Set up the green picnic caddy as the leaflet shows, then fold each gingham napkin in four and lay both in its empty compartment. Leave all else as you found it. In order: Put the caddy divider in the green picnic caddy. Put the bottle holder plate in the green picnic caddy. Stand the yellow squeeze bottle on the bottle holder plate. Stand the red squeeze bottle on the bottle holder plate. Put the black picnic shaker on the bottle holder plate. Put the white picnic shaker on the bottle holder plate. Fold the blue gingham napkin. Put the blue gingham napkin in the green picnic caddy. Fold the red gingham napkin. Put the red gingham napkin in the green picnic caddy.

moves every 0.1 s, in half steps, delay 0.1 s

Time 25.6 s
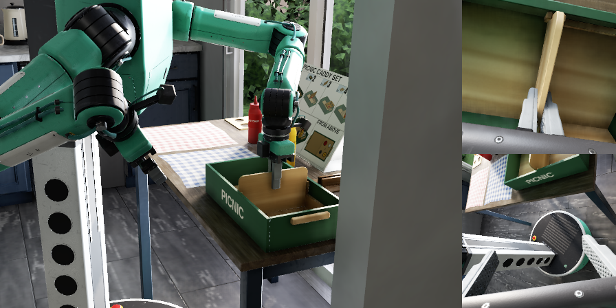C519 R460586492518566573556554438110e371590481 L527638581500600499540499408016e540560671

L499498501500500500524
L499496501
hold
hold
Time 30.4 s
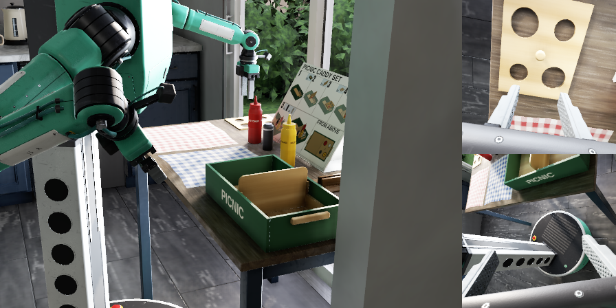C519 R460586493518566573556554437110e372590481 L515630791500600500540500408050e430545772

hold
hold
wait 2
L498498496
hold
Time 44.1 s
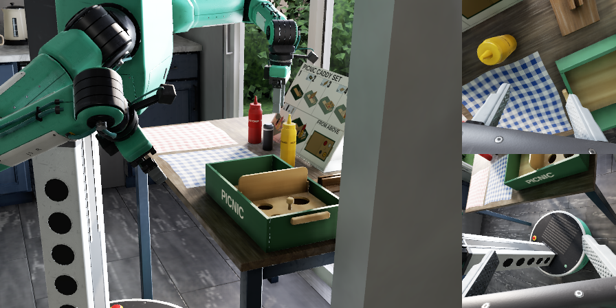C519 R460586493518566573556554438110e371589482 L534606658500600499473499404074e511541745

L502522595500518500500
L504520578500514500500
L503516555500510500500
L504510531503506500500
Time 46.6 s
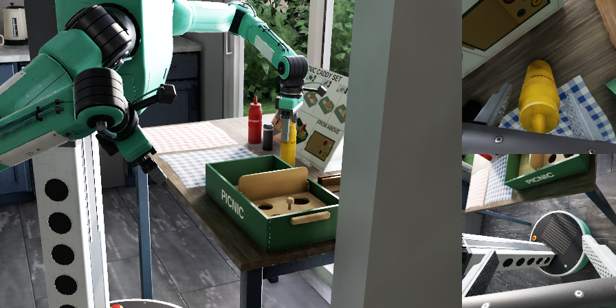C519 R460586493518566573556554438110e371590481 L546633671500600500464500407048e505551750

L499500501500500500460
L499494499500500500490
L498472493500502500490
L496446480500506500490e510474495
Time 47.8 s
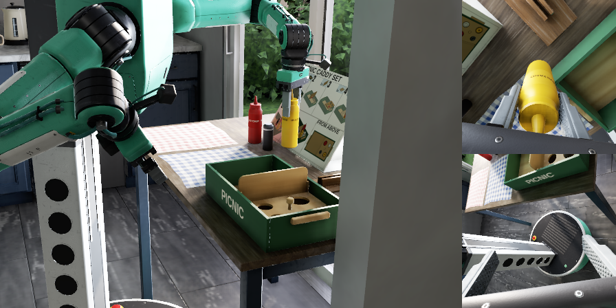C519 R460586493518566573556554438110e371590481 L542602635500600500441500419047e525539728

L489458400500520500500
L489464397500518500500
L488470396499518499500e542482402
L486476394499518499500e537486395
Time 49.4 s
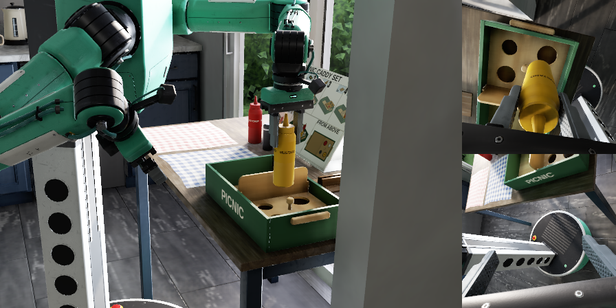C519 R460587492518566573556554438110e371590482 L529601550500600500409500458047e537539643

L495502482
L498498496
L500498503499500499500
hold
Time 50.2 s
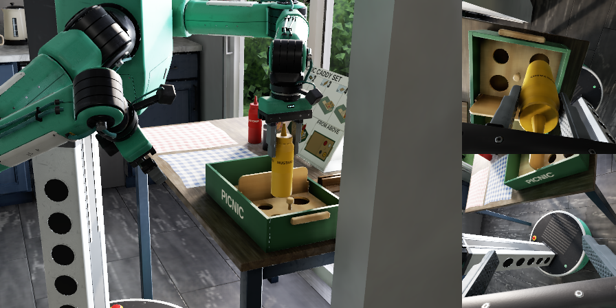C519 R460586492518566573556554438110e371590481 L528609547499600502408500460047e536543639

L496560502
L497548503
L497534503
L497524503e497510494
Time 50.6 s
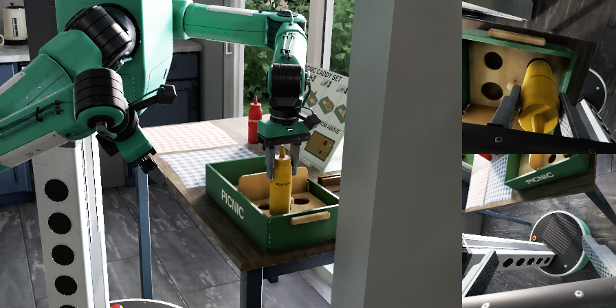C519 R460586492518566573556554438110e371590481 L528618547499600502408500460047e535549638

L497522503e497508494
L499526501e497514497
L497532503e496522493
L497534503e496522496
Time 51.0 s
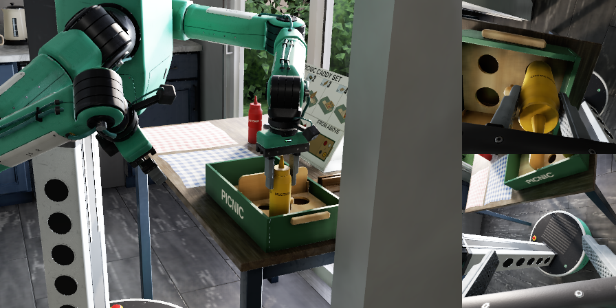C519 R460586492518566573556554438110e371590481 L528625547499600502408500460047e535552637

L499534501e494522492
L499528501e496518496
L497518503e497508494
L497508503e497508494
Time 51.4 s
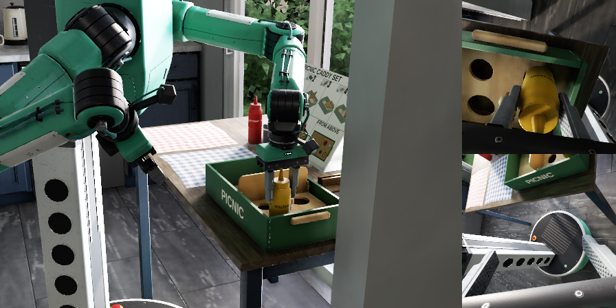C519 R460586492518566573556554438110e371590481 L528630547499600502408500460047e534555637

Le497508497
hold
hold
L499508501500500500527
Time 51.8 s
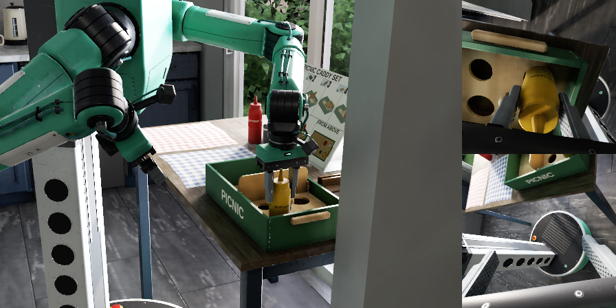C519 R460586493518566573556554438110e371590481 L528630547500600502408500460047e534556637

hold
hold
L497496503
L497490503
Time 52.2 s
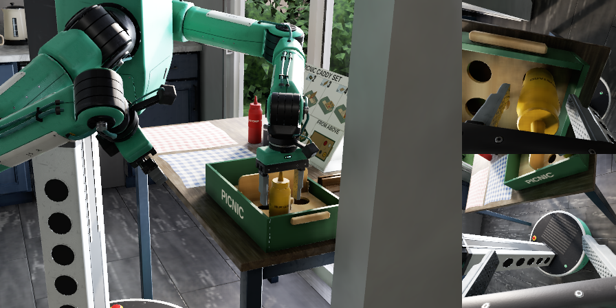C519 R460586492518566573556554438110e371590481 L528632547500600502408500460074e534556637

L497466503
L499436501
L500408503e507448504
L499396510e509440514
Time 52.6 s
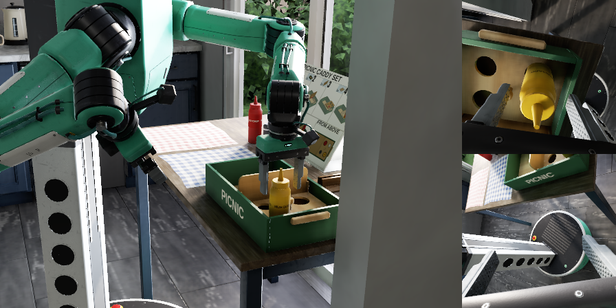C519 R460586492518566573556554438110e371590481 L528617547500600502408500460074e535550638

L502412545e517450543
L503440582e524466577
L504460607e523476598
L501468616e519478603
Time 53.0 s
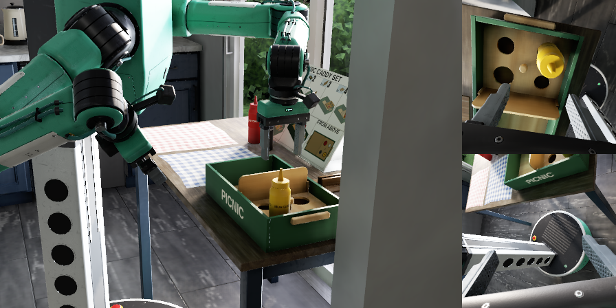C519 R460586493518566573556554438110e371590481 L529605564500600501408501460074e540541653

L497476618500500503500e514482611
L496480616
L494482615
L494486618
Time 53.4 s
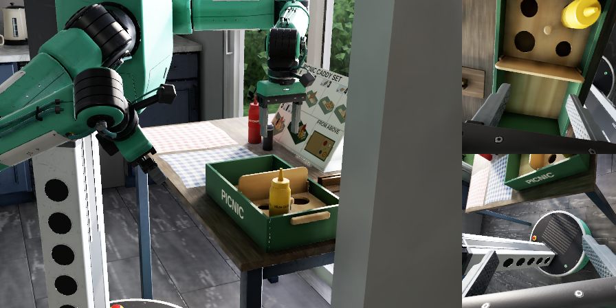C519 R460586492518566573556554438110e371590482 L529600588500600501408500460074e541538676

L493486619
L493488619e478490614
L493488616e471488616
L493490616e463492619
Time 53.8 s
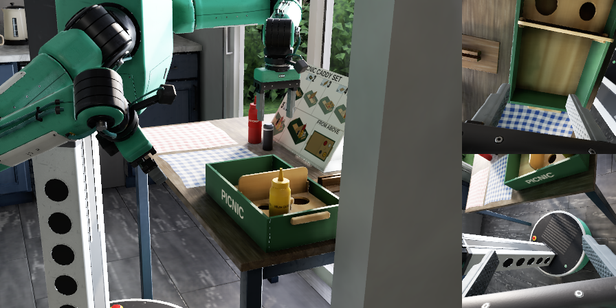C519 R460586492518566573556554438110e371590481 L528598612500600501408500460074e537536701

L491492618e455496619
L490494619e445498621
L490492616500500500500e436500613
L490494616e426502612
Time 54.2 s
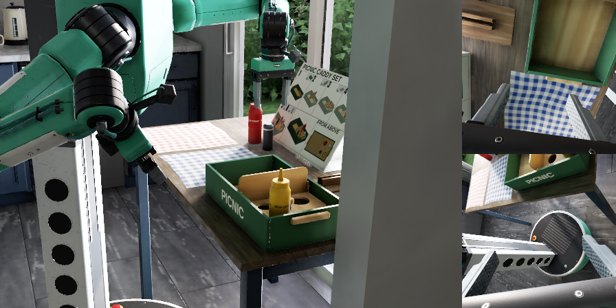C519 R460586492518566573556554438110e371590481 L527596637500600501408500460074e526535726

L491494618e416502608
L490498616e406506607
L488498615499500501500e397510596
L488500615e390512589
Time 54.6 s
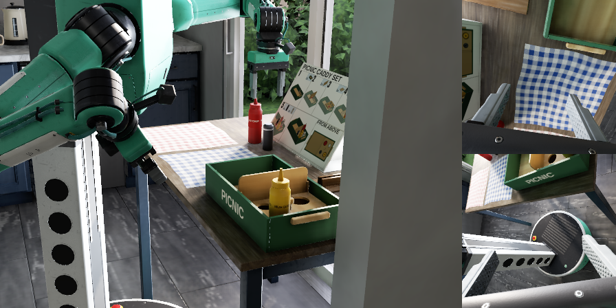C519 R460586493518566573556554438110e371590481 L525596659500600500408500460074e505536749

L488500615e385512579
L488502615e382510568
L490504614
L490506614
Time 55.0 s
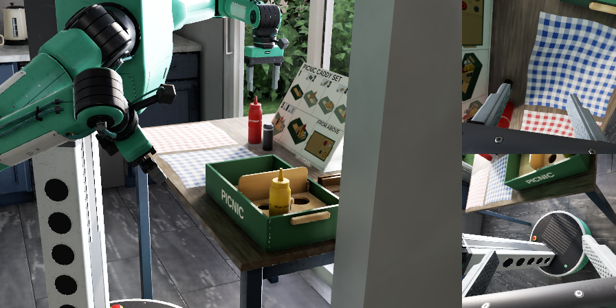C519 R460586493518566573556554438110e371590481 L523597683500600500408500460074e480539765

L487508614
L486510612500500500500
L486514612
L486518612
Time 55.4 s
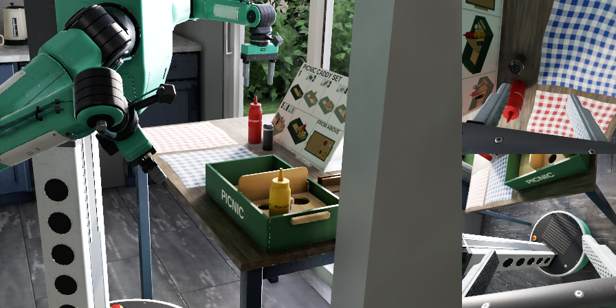C519 R460586493518566573556554438110e371590481 L521599708500600500408500460074e454542772

L485522609
L484528608500498500500e414510499
L484534597
L483536585
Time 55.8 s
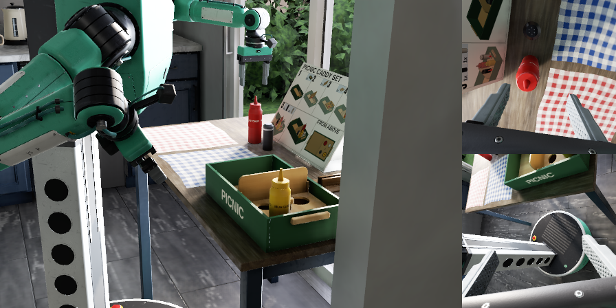C519 R460586493518566573556554438110e371590481 L518605730500600499408500460074e436544772

L485532566
L489524541
L495514520
L497504506
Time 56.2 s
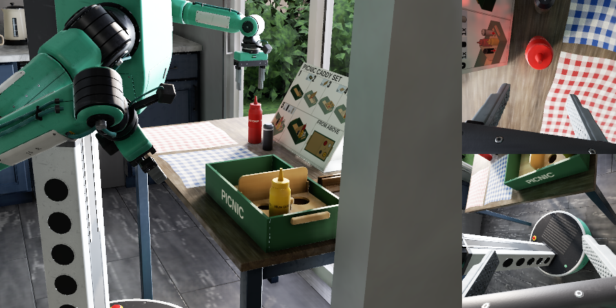C519 R460586493518566573556554438110e371590481 L516611741500600500408500460074e430544772

hold
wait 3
L500498497
hold
hold
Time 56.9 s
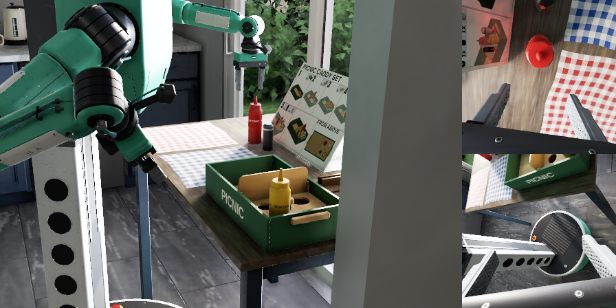C519 R460586493518566573556554438110e371590481 L516611740500600500408500460074e430544772

hold
L511502480
L524508462
L528524458
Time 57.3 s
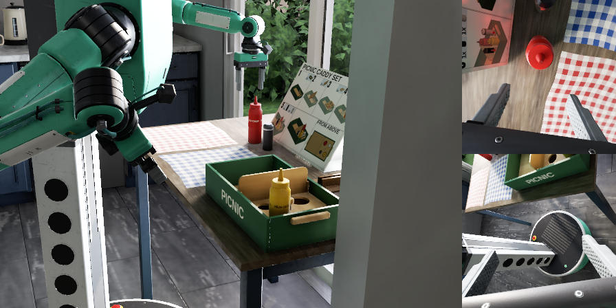C519 R460586493518566573556554437110e371590481 L519612736500600500408500460074e435543772

L521540465
L511552480
L501556493
L497558500
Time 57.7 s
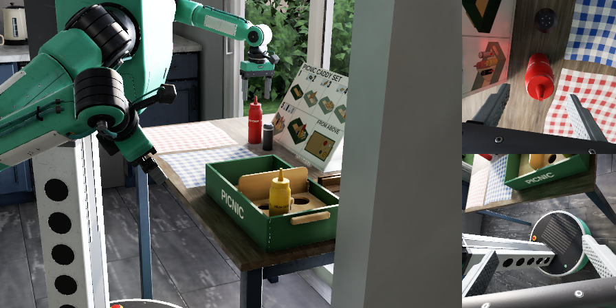C519 R460586493518566573556554438110e371590481 L522620731500600500408500460074e443543773

L497556500
L499546499
L500532500
L497516500
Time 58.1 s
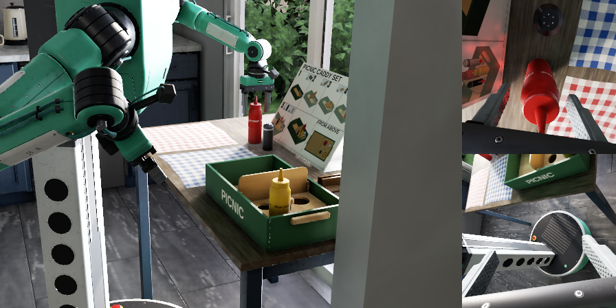C519 R460586493518566573556554437110e371590481 L522632731500600500408500460074e447543772

hold
hold
hold
L500498500500500500460
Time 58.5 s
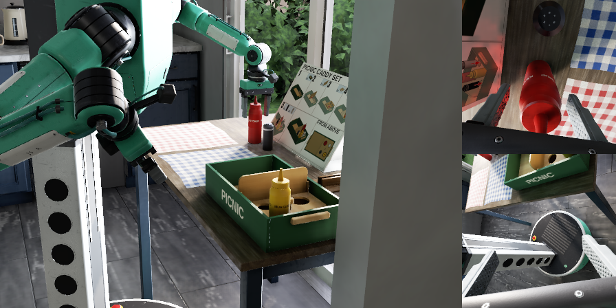C519 R460586493518566573556554438110e371590481 L522633731500600500408500460074e447543772

L500498500500500500460
L499498501500500500460
L497498500500500500460
L497494500500500500490
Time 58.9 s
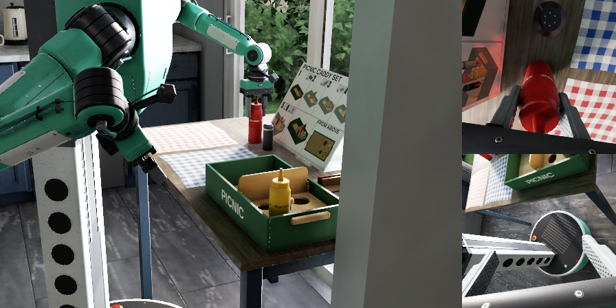C519 R460586493518566573556554438110e371590481 L522633732500600500408500460047e447543772

L499468499500500500490
L498438496501500499490e472502498
L495412485e470506500
L495398470
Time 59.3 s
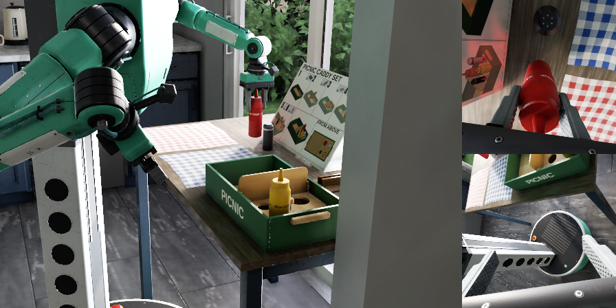C519 R460586493518566573556554437110e371590481 L521619729500600501408501460047e442543773

L498400452
L503410435
L509422420
L511430412
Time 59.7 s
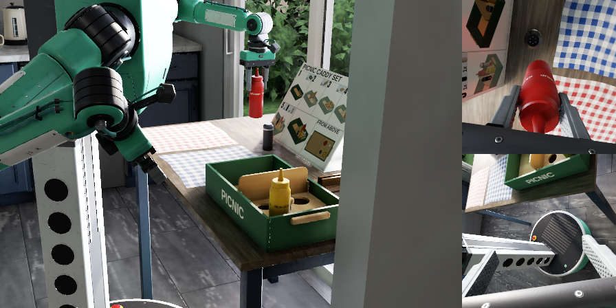C519 R460586493518566573556554437110e371590481 L522601715500600501409500460047e448543772

L511440406
L514446400
L513454398
L515460396e609474468
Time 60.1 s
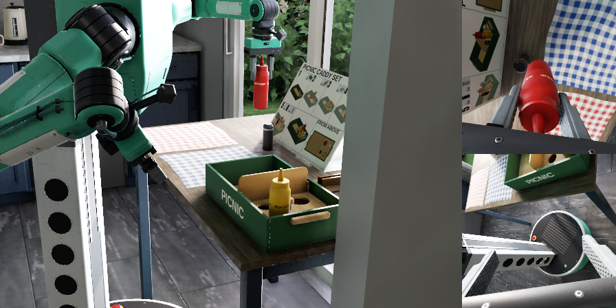C519 R460586493518566573556554437110e371590481 L525590694500600500409500460047e468540769

L515464396e612468459
L516468395e613466449
L516474392
L516476392
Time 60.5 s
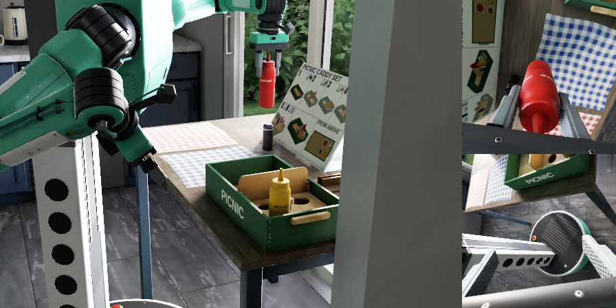C519 R460586493518566573556554437110e371590481 L529584671500600500409500460047e492534759

L515482393
L516484392
L517488390e594474408
L517490390
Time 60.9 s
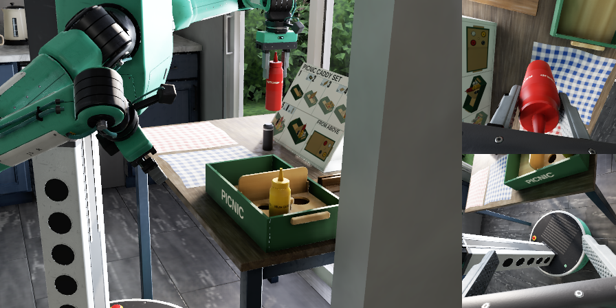C519 R460586493518566573556554437110e371590481 L532582650499600500409499460047e513529741

L517494390
L516498392500500497500
L518502393
L518504393e554490392
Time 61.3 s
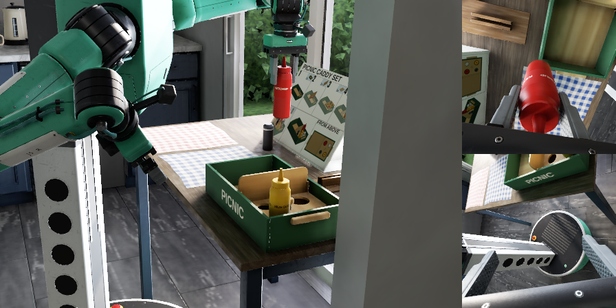C519 R460586492518566573556554438110e371590481 L536582626500600500409500460047e529526719

L518508393e546492395
L516512395
L516520395
L516524398
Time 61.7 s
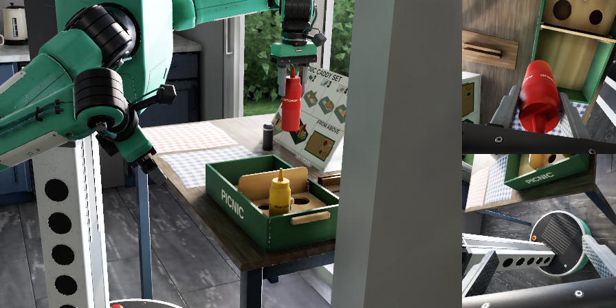C519 R460586492518566573556554438110e371590481 L540586600500600500409500460047e538526695

L516532400e520518396
L515540405e515522399
L511548415e510528408
L509552429e506534421
